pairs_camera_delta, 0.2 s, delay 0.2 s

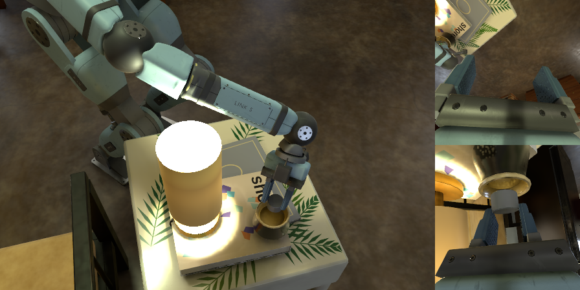R 134 125 940, -27 93 25, 90 34 -28, 36. L 147 -420 899, 2 62 79, 55 -66 51, 94. Camera 1582, -2 -62 -79

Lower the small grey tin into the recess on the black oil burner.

R: position x=+0 y=+2 z=-1 rotation rx=+0.0 ry=+0.2 rz=+0.2 grip=-3 | L: position x=+0 y=+0 z=+0
